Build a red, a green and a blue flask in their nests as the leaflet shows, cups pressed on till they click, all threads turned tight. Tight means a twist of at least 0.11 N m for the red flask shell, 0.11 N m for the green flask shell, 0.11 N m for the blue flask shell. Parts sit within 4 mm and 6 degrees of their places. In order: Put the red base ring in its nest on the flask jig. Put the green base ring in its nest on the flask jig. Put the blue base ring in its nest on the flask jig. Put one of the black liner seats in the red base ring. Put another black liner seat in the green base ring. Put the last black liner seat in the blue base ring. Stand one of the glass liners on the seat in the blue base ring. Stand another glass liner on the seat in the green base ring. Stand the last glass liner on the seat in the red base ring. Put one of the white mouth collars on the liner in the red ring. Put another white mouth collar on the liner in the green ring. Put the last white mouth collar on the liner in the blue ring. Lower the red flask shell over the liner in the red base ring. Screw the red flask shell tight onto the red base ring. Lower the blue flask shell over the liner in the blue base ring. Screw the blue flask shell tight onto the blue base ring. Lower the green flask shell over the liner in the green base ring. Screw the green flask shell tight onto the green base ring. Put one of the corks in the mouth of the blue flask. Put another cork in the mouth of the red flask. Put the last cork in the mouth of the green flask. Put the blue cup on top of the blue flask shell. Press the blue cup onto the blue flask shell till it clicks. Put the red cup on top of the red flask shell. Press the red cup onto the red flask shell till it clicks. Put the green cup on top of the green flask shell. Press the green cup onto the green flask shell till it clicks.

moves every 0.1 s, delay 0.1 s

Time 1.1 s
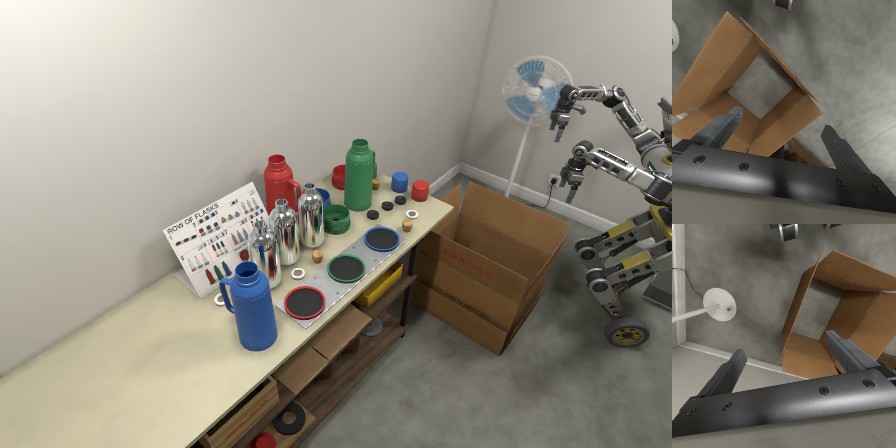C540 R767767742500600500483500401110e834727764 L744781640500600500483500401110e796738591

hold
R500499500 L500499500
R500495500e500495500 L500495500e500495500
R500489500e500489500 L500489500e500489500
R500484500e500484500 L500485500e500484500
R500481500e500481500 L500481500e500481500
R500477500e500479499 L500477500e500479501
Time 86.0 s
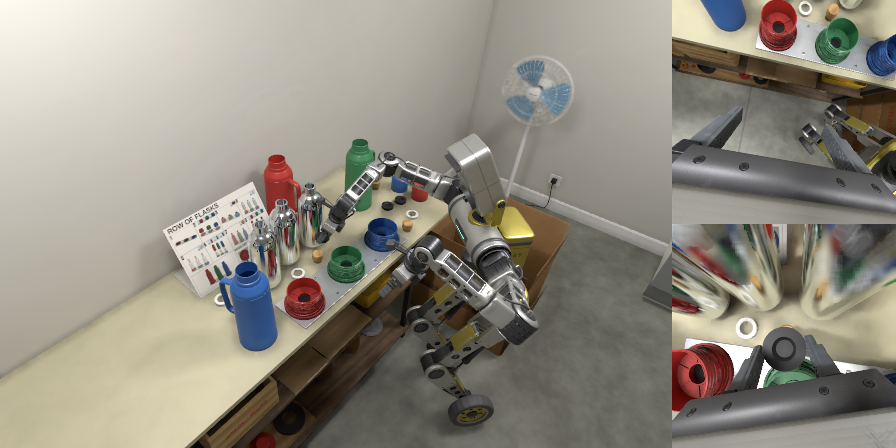C540 R483793583457589516534500594057e550739634 L542749482469591529568500573110e613730430

R479491454500481500500
R482491454499481501500
R485492453500481501500
R489494453500481500500
R492496452500481500500
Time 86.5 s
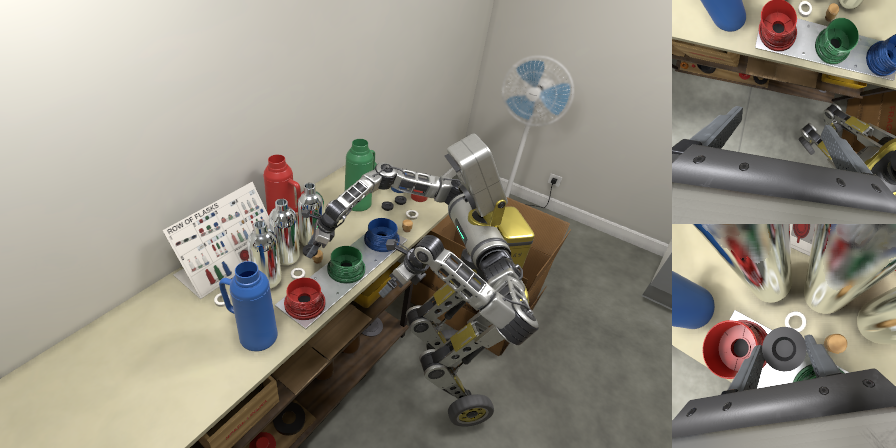C540 R473789557455589500499499600057e545741614 L542749482469591529568500573110e613730430

R496498453499480501500
R499502454500480501500
R496508458500481500500
R492516463500481500500
R492527475499482501500
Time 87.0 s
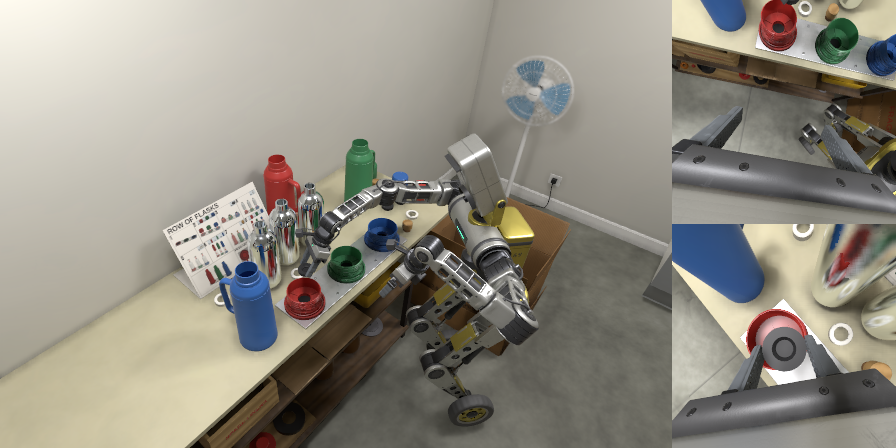C540 R470790533458589484463500593057e545745594 L542749482469591529568500573110e613730430

R495536487499483501500
R497540496500489500500
R499538499
R499528500
R499518501
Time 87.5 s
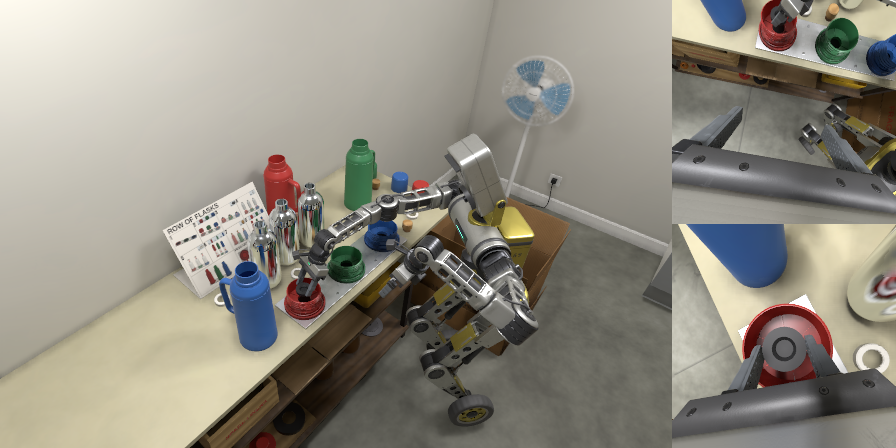C540 R468809528462589475445500584057e546757586 L542749482469591529568500573110e613731430

R500510500
R501506500
hold
hold
R500500500
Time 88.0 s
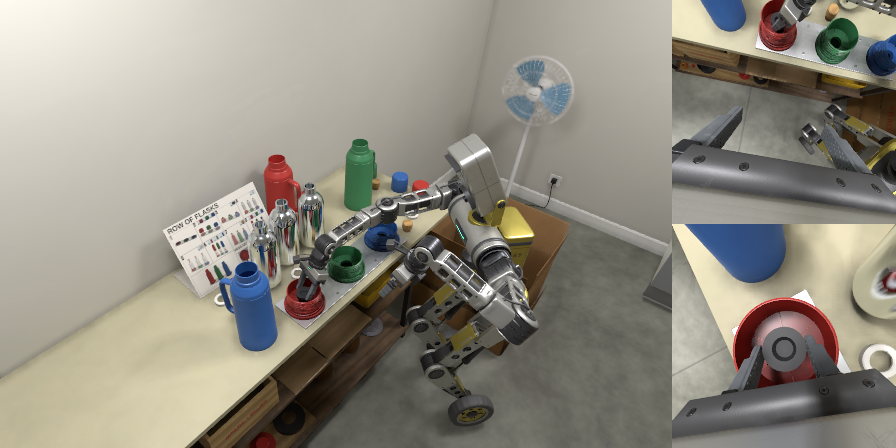C540 R468813528462589475445500584057e546760585 L542749482469591529568500573110e613731430

hold
R500501500
R500506500
R500511500
R500513500
R499511500500500501500
R500506500
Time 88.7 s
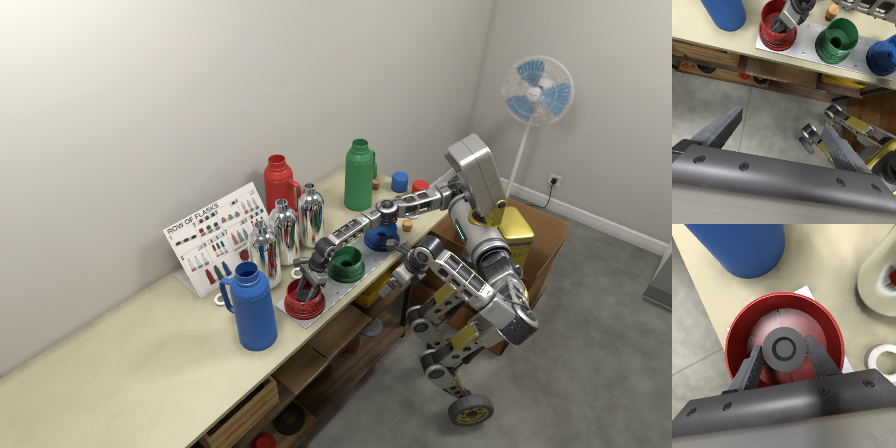C540 R468818528462589475445500584057e547762585 L542749482469591529568500573110e613731430

hold
hold
hold
R500502500500500500510
hold
hold
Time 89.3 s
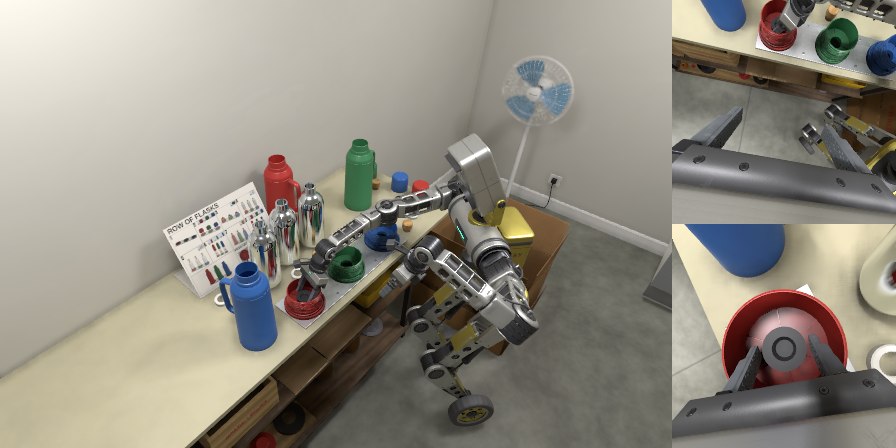C540 R468818528461589475445500584067e547763585 L542749482469591529568500573110e613731430

hold
R499494500
R499482500
R500469500
R500462500
R501457506500498499517
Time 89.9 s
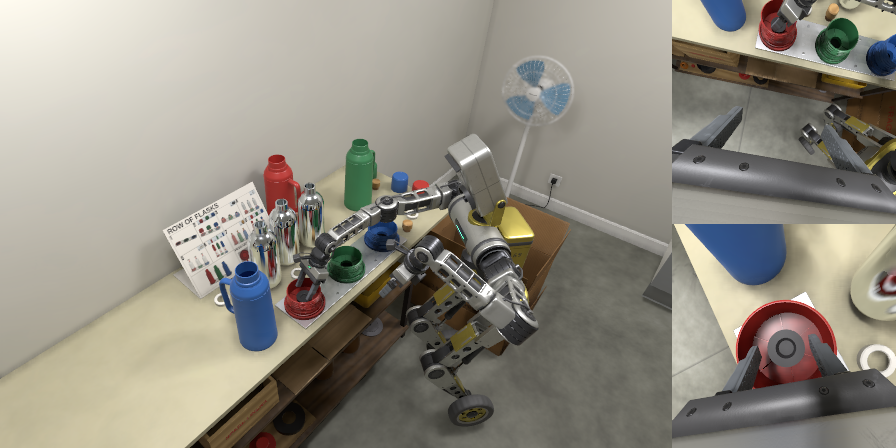C540 R468809528461589475445500584067e546759586 L542749482469591529568500573110e613731430

R505455515501496498500
R509461530502495498500
R515475542502494498500
R521491548501494497500
R525503549501494497500
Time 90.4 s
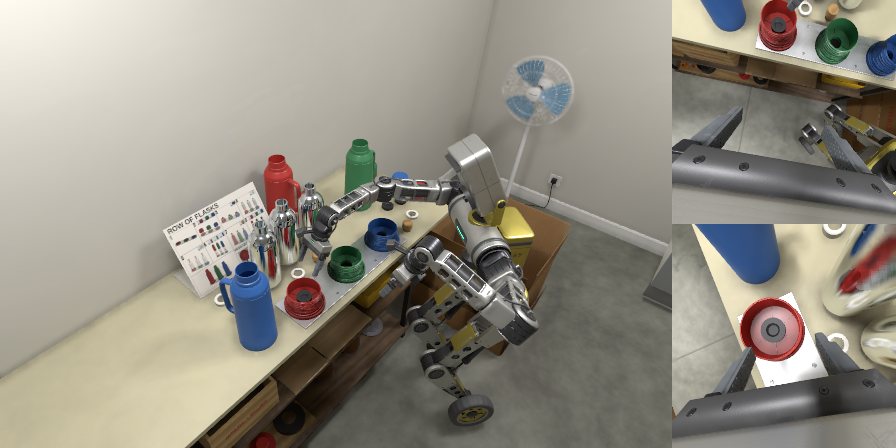C540 R473791542465590474439499579084e544748603 L542749482469591529568500573110e613731430

R528513544502494497500e508501559
R530519537502494498500e510503550
R527520527501495498500
R521516517501496498500
R513511509
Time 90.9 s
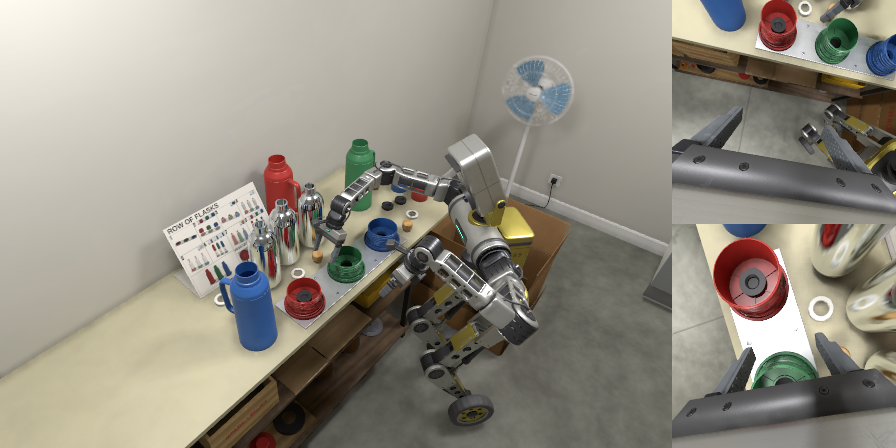C540 R488798561471592473431500573084e547748632 L542749482469591529568500573110e613731430

hold
hold
R500501499
hold
hold
hold
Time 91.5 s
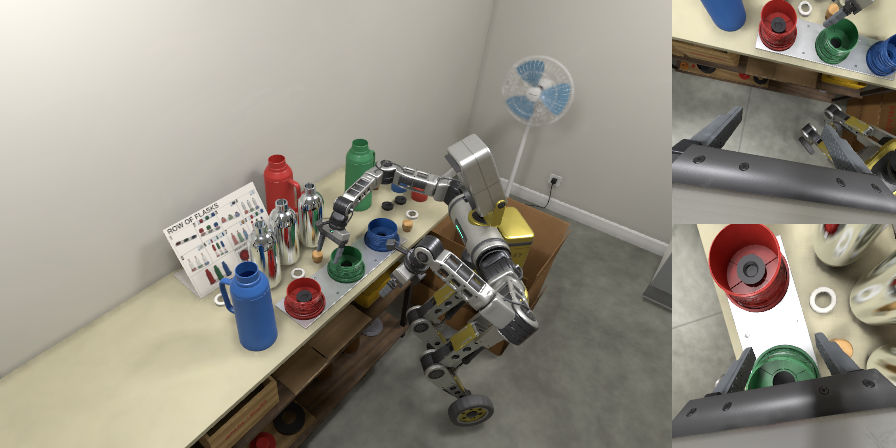C540 R490800563472592473430500572084e548749635 L542749482469591529568500573110e613731430

R500497500e500496500 L500497500e500496500
R500491500e500491500 L500491500e500491500
R500485500e500485500 L500485500e500485500
R500480500e500481500 L500480500e500481500
R500475500e500477500 L500475500e499478501
R500475500e500478500 L500476500e499478501
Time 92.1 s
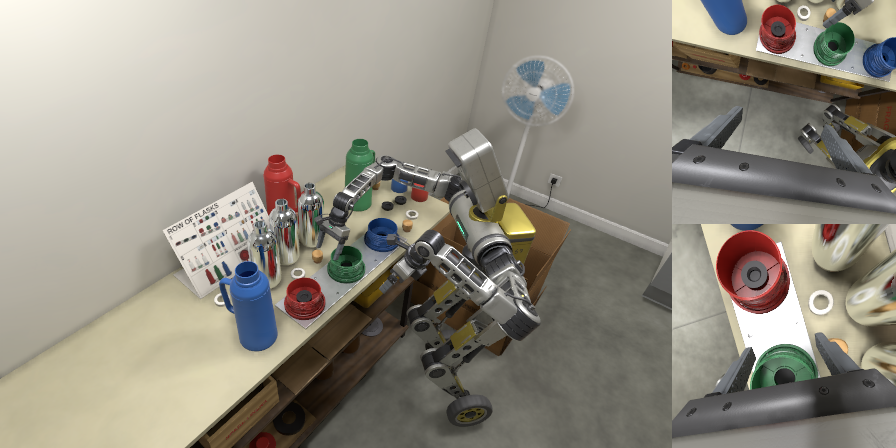C540 R490794563472592473430500572084e548743635 L542743482469591529568500573110e613725430

R500479500e500479500 L500479500e500479500
R500479500e500479500 L500479500e500479500
R500478500e500479500 L500478500e500479500
R500480500e500480500 L500480500e500479500
R500481500e500480500 L500481500e501479500
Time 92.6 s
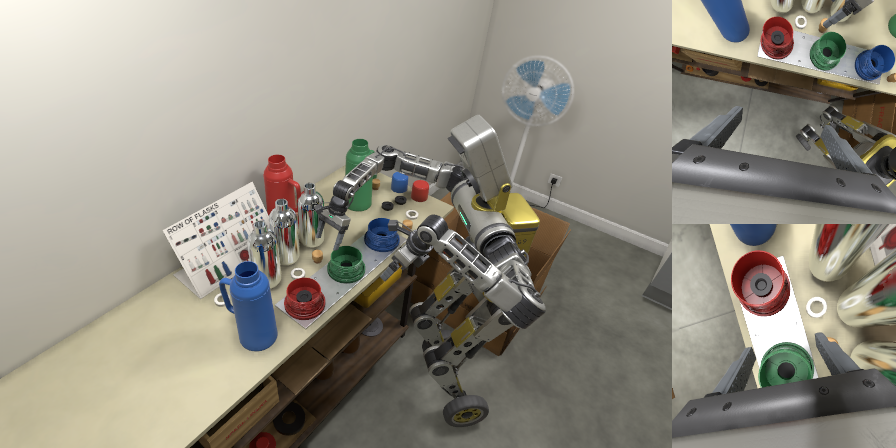C540 R490781563472592473430500572084e548732635 L542730482469591529568500573110e613713431

R500480500e500480500 L500480500e500480500
R500479500e500479500 L500479500e500480500
R500480500e500479500 L500480500e500480500
R500481500e500480500 L500481500e500480500
R500481500e500481500 L500481500e500481500
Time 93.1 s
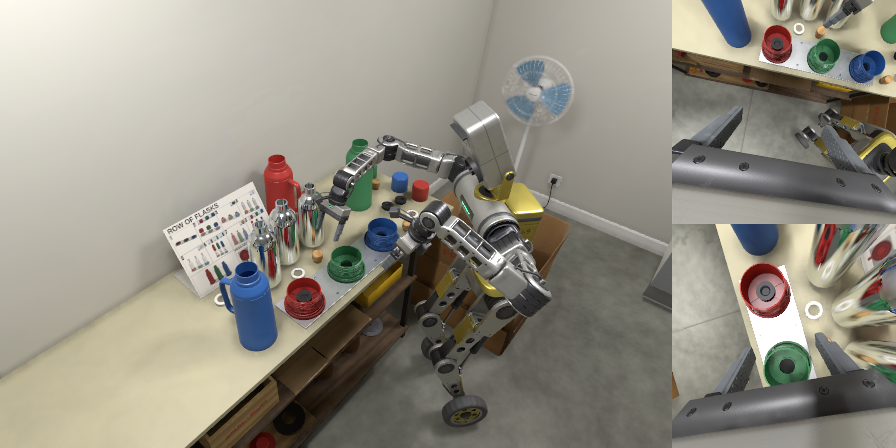C540 R490770563472592473430500572084e549720635 L542719482469591529568500573110e613702431

R500481500e500482500 L500481500e500481500
R500481500e500481500 L500481500e500481500
R500482500e500481500 L500482500e500481499
R500485500e500482501 L500486500e501482498
R500491500e500488501 L500492500e501488499
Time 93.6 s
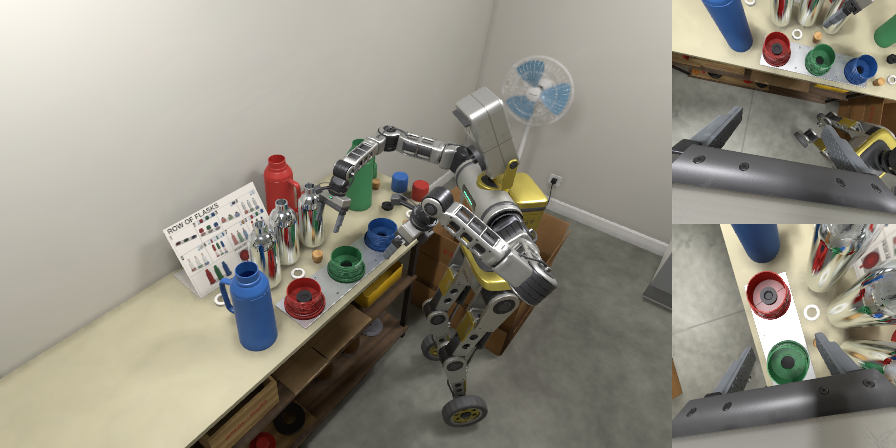C540 R490760563472592473430500572084e548710635 L542709482469591529568500573110e613691431

L500497500
hold
hold
L500499500
hold
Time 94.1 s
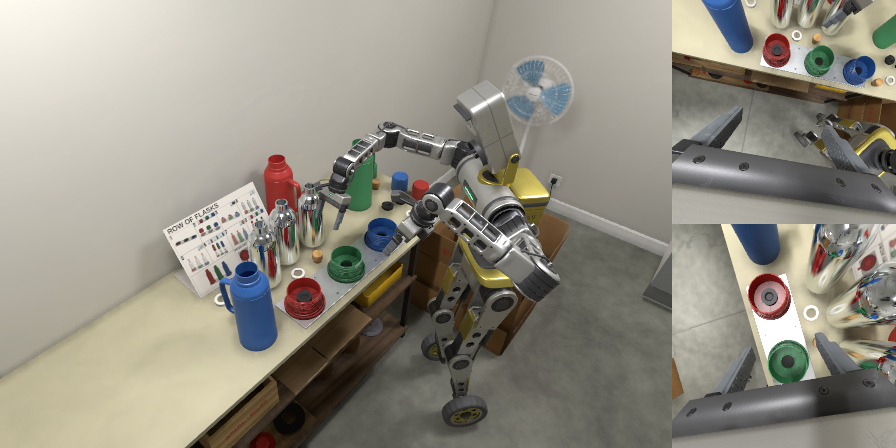C540 R490758563472592473430500572084e548707635 L542707482469591529568500573110e613688430

B500500497
B500500488
B500500473
R500500502 B500500457
L499500502 B500500443
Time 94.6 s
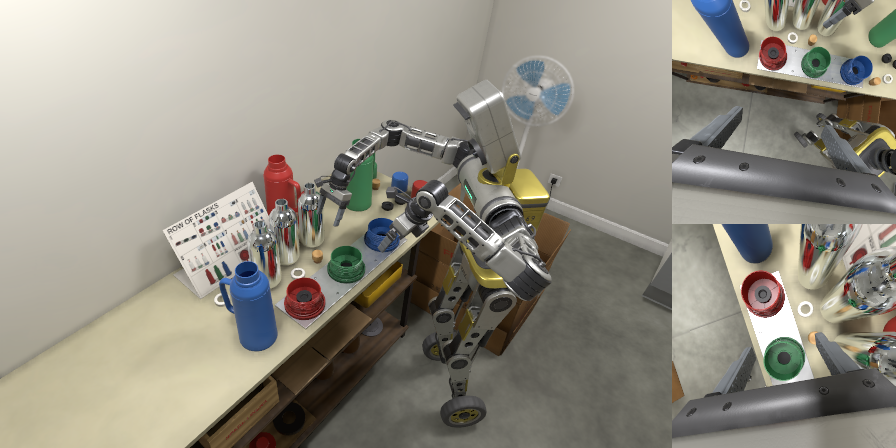C540 R491757570471592475434500575084e552707638 L538707487471591531572500569110e609688431

R500500502 B500500435
B500500431
B500500431
B500500435
B500500443
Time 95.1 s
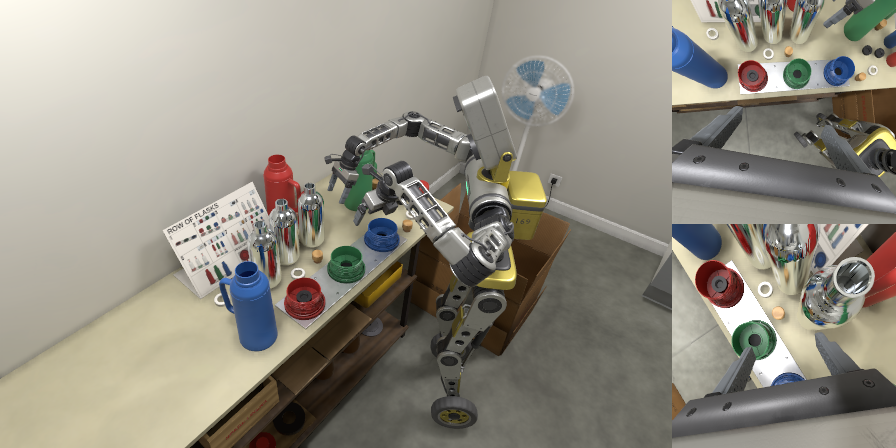C540 R499757606465592483455500589084e574707657 L525707514479591537587500549110e580688442

B500500455
B500500469
R500500499 B500500486
R499500498 L500500498
hold
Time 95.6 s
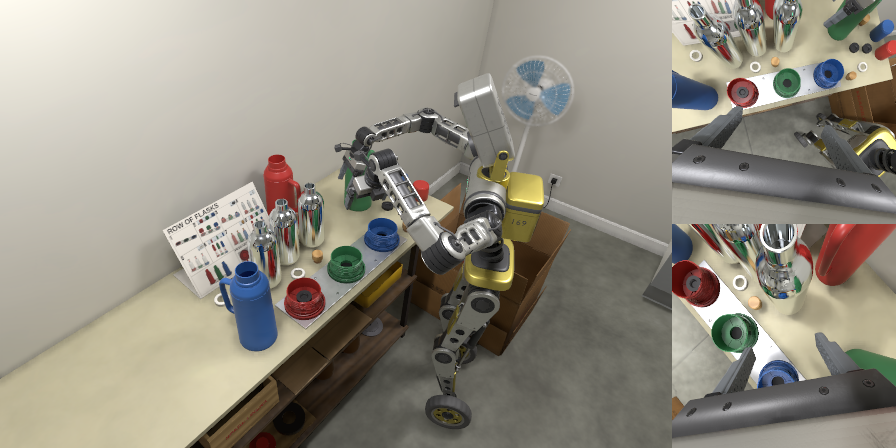C540 R507757623464592487466500594084e590707665 L521707528484591539592500538110e564688451

hold
hold
R508508506
R517516513
R526525520500499501500
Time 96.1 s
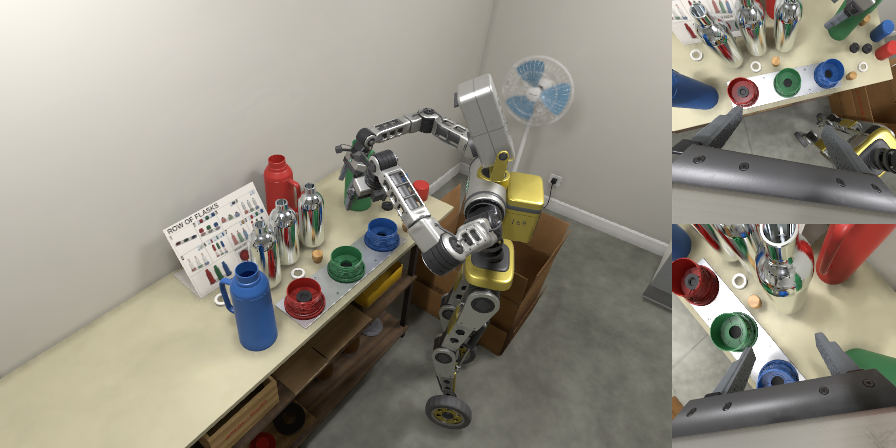C540 R509760624464592487466500594084e591708665 L521707527484591539592500538110e564688451

R531530524500498501500
R534533525499497500500
R535532525499497499500
R536532526500496499500
R536531527501495499500
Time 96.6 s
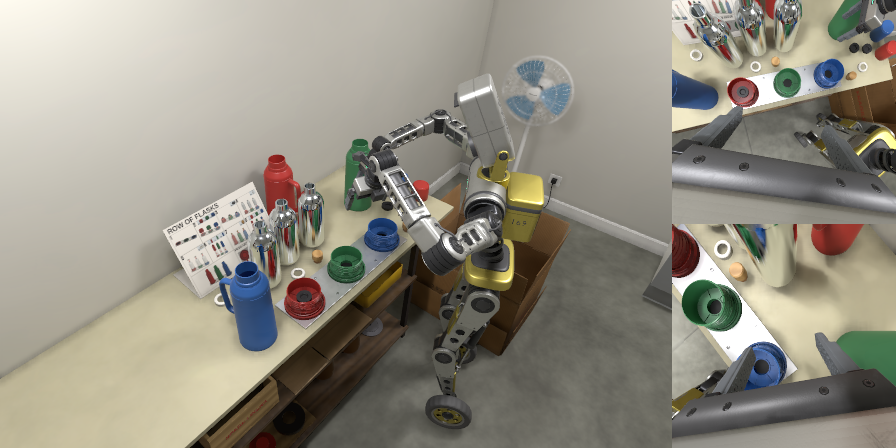C540 R524774635464592485463500593084e607715677 L521707527484591539592500538110e564688451

R537530527501494499500
R538528527501492498500
R538527529501491497500
R536526532501490497500
R532526535502488497500
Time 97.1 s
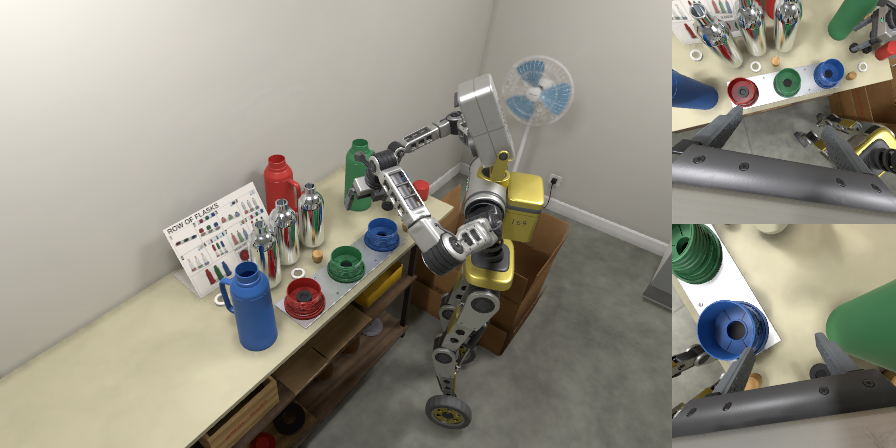C540 R546792651469593482449500586084e627720684 L521707527484591539592500538110e564688451

R528527538503487496500e517501502
R521530540503486496500e508501501
R515531540503485496500
R511534534503487497500
R507535524502491498500
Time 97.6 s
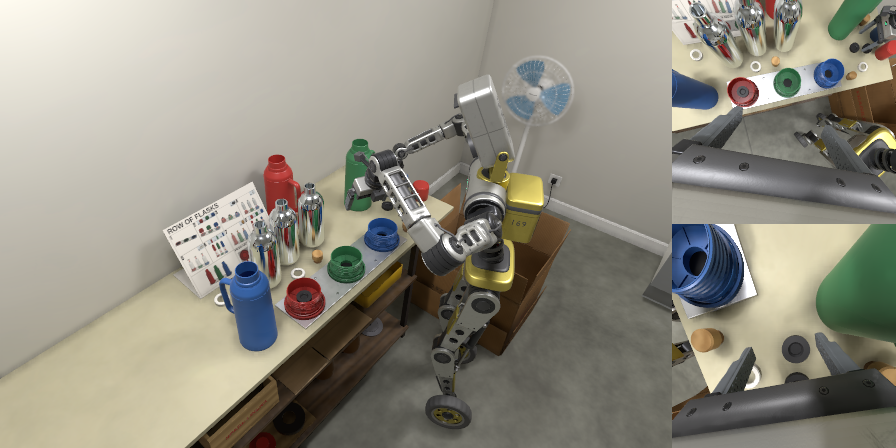C540 R559807672480596480429500571084e635722685 L521707527484591539592500538110e564689451

R503529513
R501520504501499499500
R500511500
hold
hold
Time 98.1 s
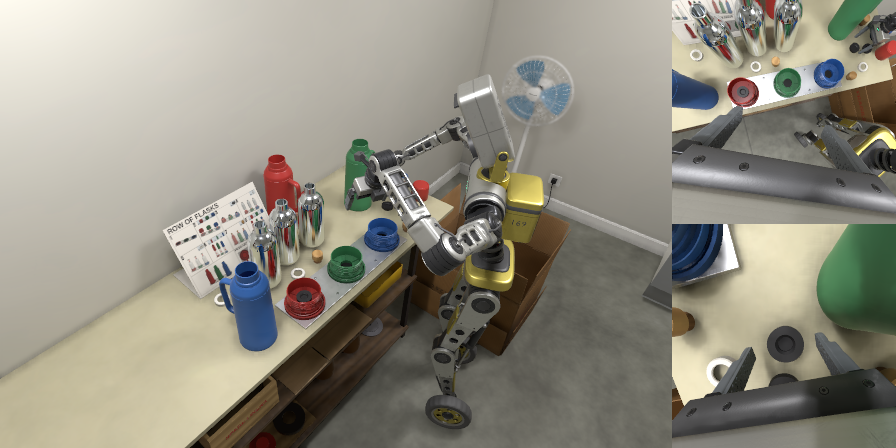C540 R560819677483597480426501567084e630727684 L521707527484591539592500538110e564689451

hold
hold
hold
R499499500
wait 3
R501509500
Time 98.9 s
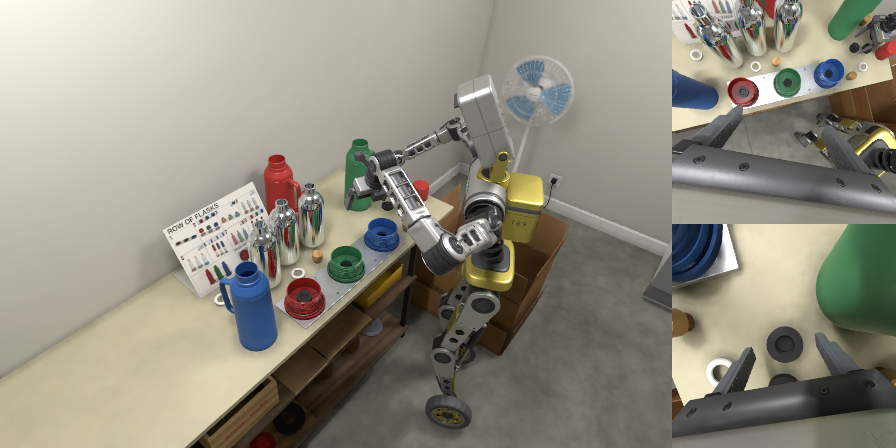C540 R560819677483597481426500567084e630727684 L521707527484591539592500538110e564689451

R502518500500499501500
R501519501
R500515501
R500508500
hold
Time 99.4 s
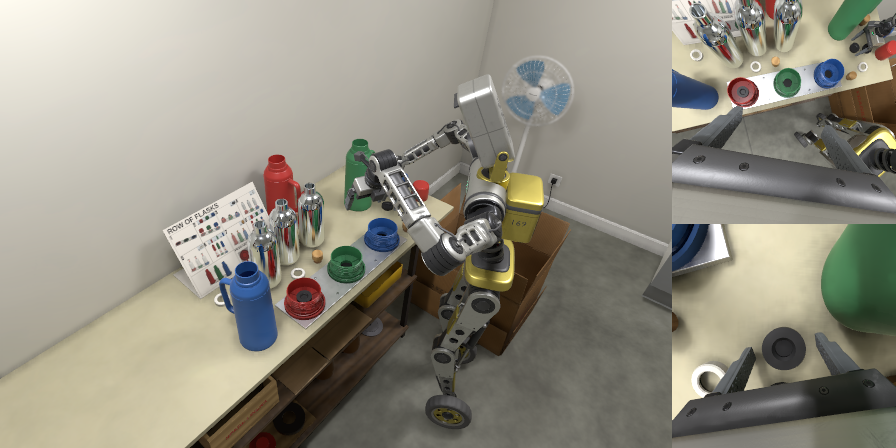C540 R560826677482596480425500566084e628730683 L521707527484591539592500538110e564689451

hold
R500500500501500500460
R500500500500500500460
R500500500500500500460
R500500500500500500490
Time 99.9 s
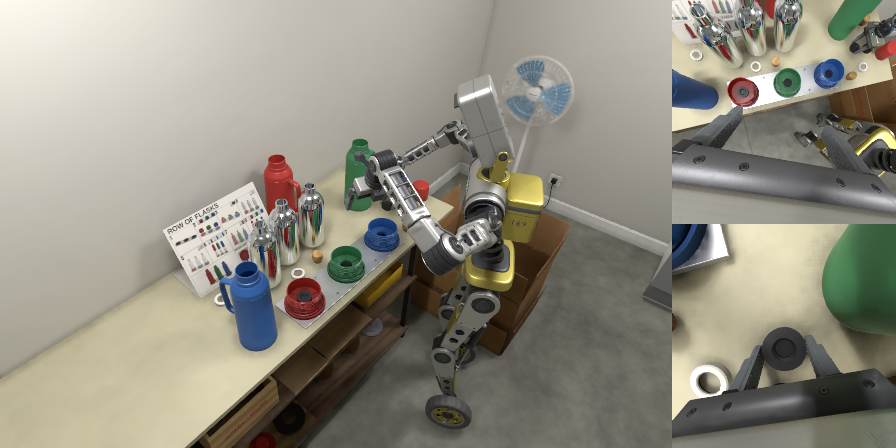C540 R560827677482596481425500566056e628730683 L521707527484591539592500538110e564689451

R500500500500500500490
R500500500500500500490
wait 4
R500488500
R500475498
R499467488500498500500
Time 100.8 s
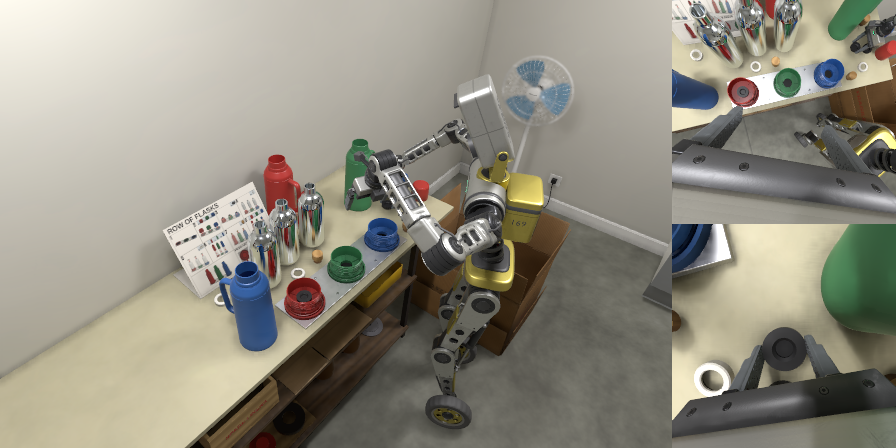C540 R560823677482597481425499566056e629729683 L521707528484591539592500538110e564689451

R498465475500496499500
R494467464500494499500
R491472457500494500500e494490500
R487477453499494500500e484492498
R484480451499495500500
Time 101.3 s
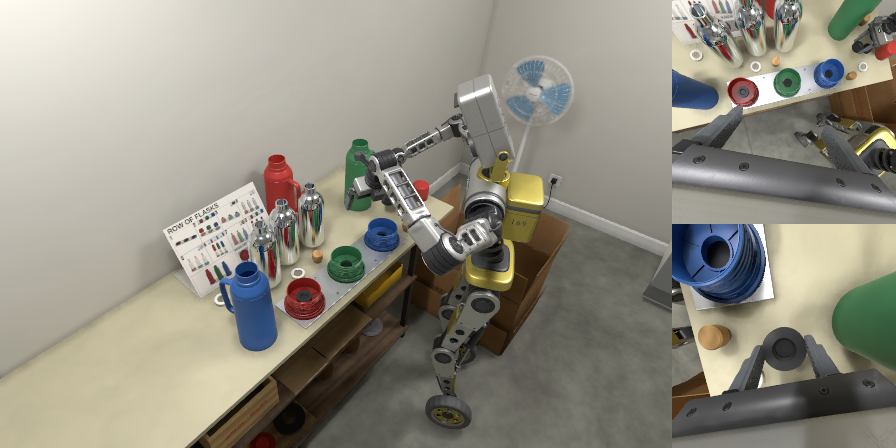C540 R557806660484597480420499559056e631723685 L521707528484591539592500538110e564689451

R482484451500496500500
R479487452500496500500
R476489452
R475491453500498500500
R474493453
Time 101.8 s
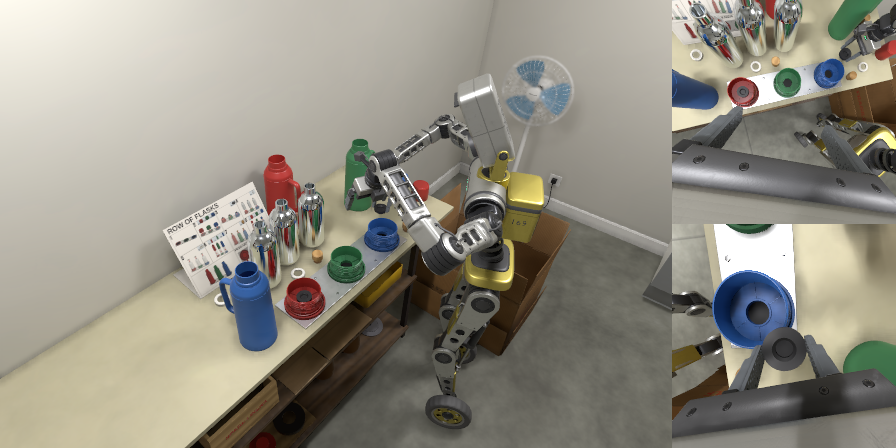C540 R546799634486597479416500554056e615722681 L521707527484591539592500539110e564688451

R473495453e459501477
R472497453499501500500e460499474
R472497454499502500500
R472498455500502501500
R472499454500503501500
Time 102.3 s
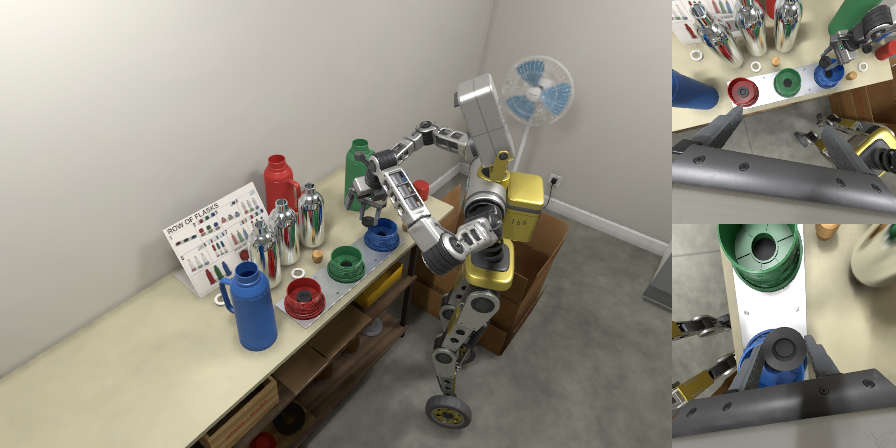C540 R531796609486597478416500555056e593723668 L521707527484591539592500538110e564688451

R471500454500504500500
R471500454500505500500
R472501454500506501500
R473503455500506501500
R476510459500506501500
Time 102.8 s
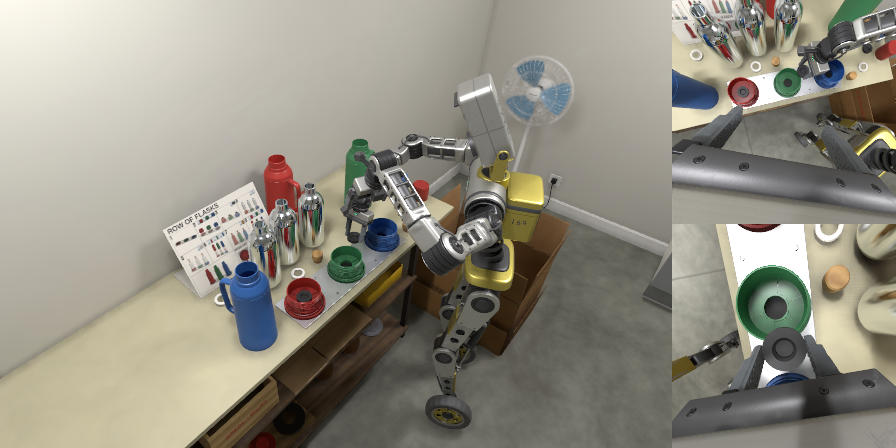C540 R515797584484597480421500562056e576726646 L521707527484591539592500539110e564688451

R480519465500506501500
R489529480
R496533494
R499528501
R500519502
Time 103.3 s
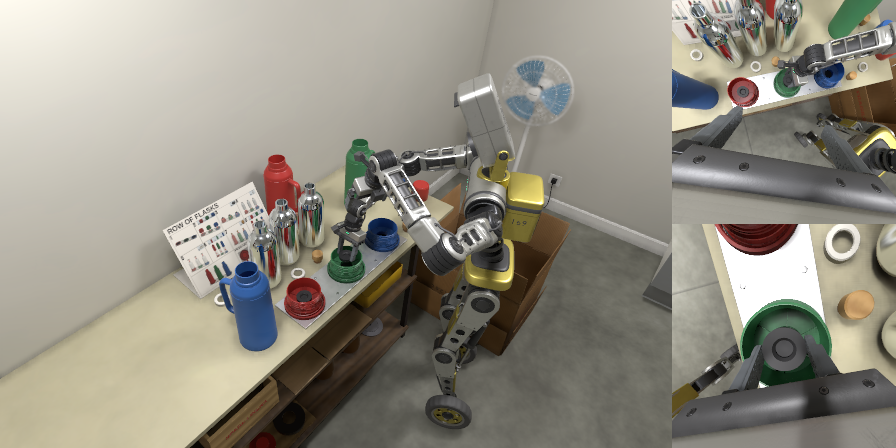C540 R508809572483597481425500567056e571734627 L521707527484591539592500538110e564688451

R500511501500500500500
R500506500
hold
hold
hold
R501505501
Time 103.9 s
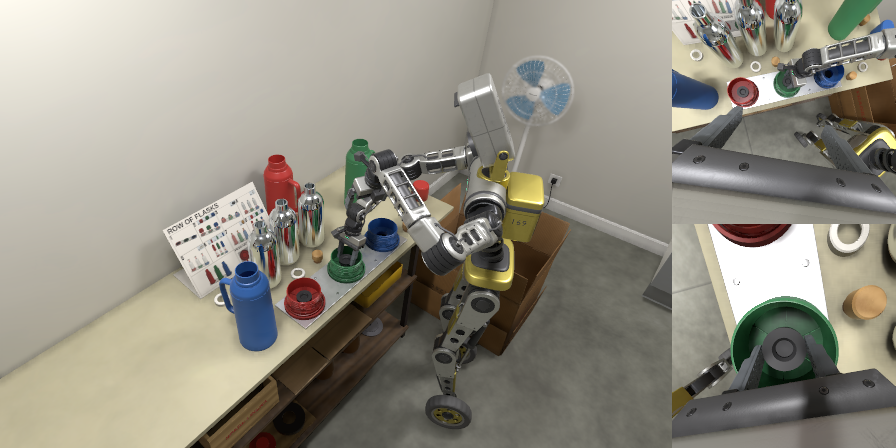C540 R508814572482597481425500567056e571737625 L521707527484591539592500538110e564688451

R502511501
R501513500
R500510500
R500506500
hold
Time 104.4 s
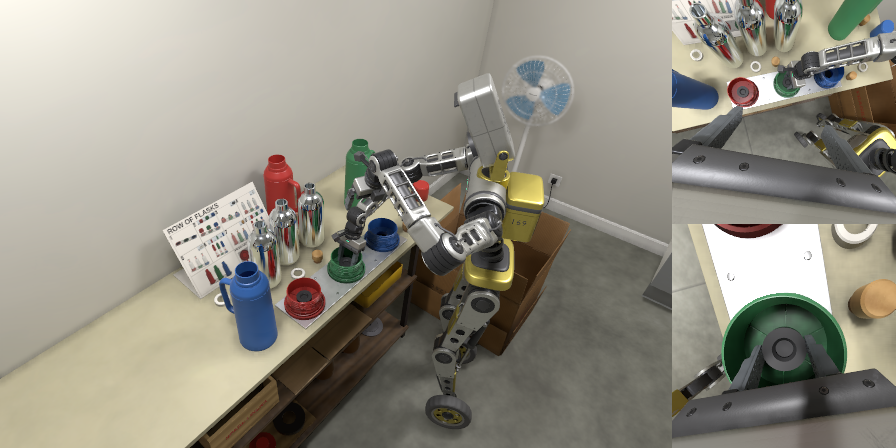C540 R509819572482597481425500567056e572740624 L521707527484591539592500538110e564688451

hold
R500502500
hold
hold
R500502500500500500510
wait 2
R500501500
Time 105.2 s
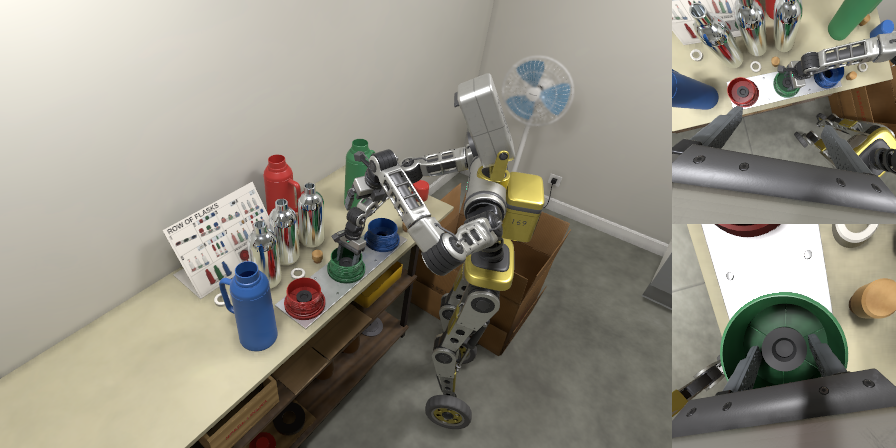C540 R509819572483597481425500566066e572740623 L521707527484591539592500538110e564688451

R500499500
R500489500
R500476500
R499466500
R501464502500500500518
R511470516500499500500
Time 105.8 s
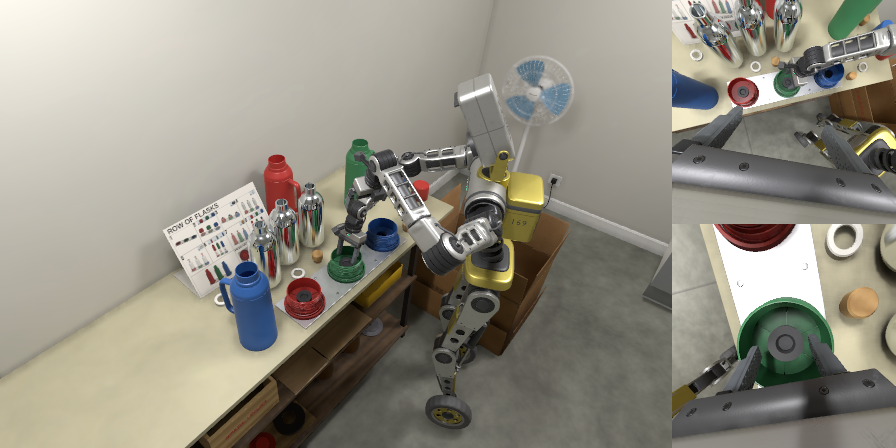C540 R509808572482596481425499567069e571735627 L521707527484591539592500538110e564688451

R521478531
R526488542500499499500e516483549
R528495545e520487547
R528499547501500499500
R528501548
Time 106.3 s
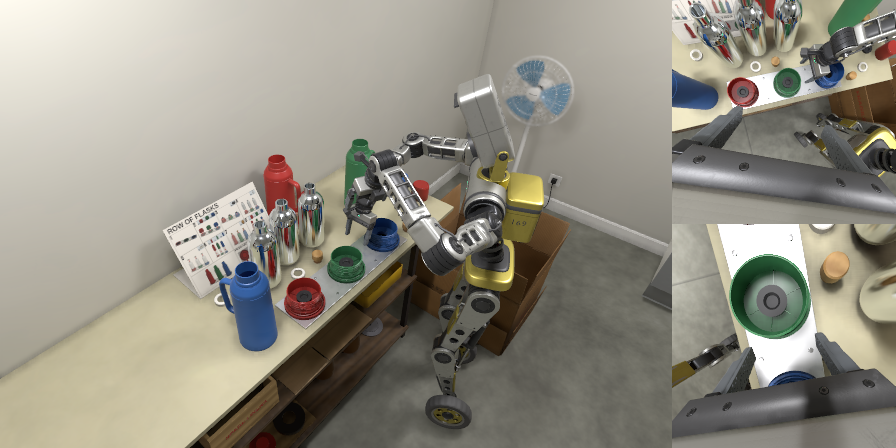C540 R521800591482597481425499566084e577726648 L521707527484591539592500538110e564689451

R528502548501501498500
R527502548501502498500
R527502547501503498500
R527503548501503498500
R526503548501504498500
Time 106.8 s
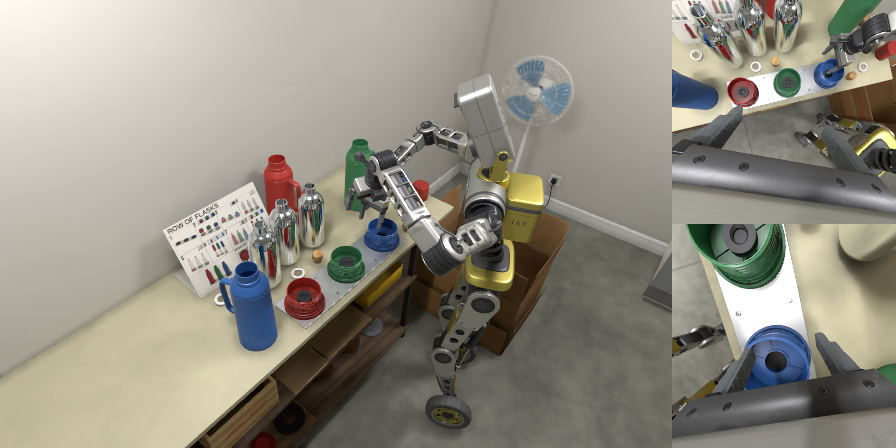C540 R536800616484597483427500568084e594723669 L521707527484591539592500538110e564689451

R526503548502505498500
R526504548502506498500e535494519
R526505548502506498500e536492517
R526505548502507497500
R527506547502508497500
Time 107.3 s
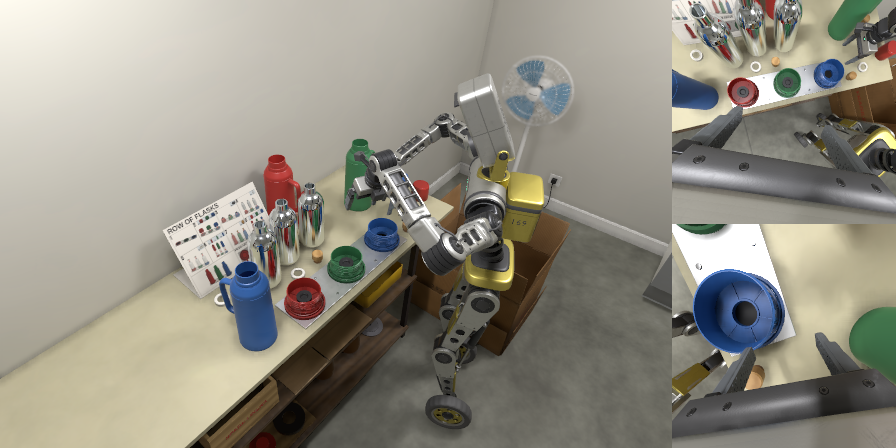C540 R550802642485598488434500575084e615721681 L521707527484591539592500538110e564688451

R527507547503509497500
R527508547503510496500
R527509548502511496500
R527511547502511496500
R527513546503512496500
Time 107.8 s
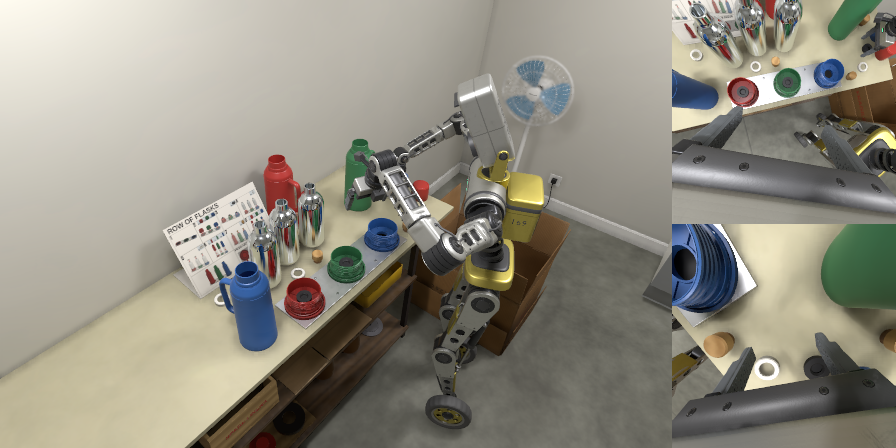C540 R565806668490599494449500586084e632720685 L521707527484591539592500538110e564688451

R526516545503512496500
R524519540502512496500
R521521532501511496500
R512520518501506498500
R504517506501502499500
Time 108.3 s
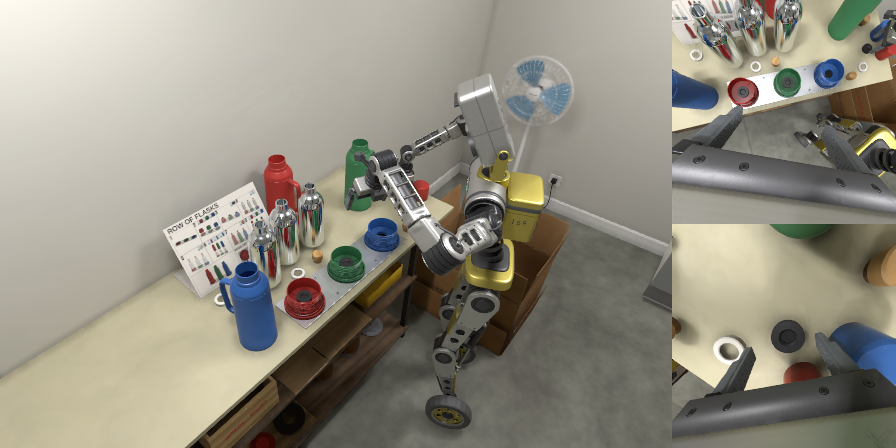C540 R578816688496600498468500595084e640722685 L521707528484591539592500538110e564688451

R500510500e492499500
Re496498500
hold
hold
R499509501
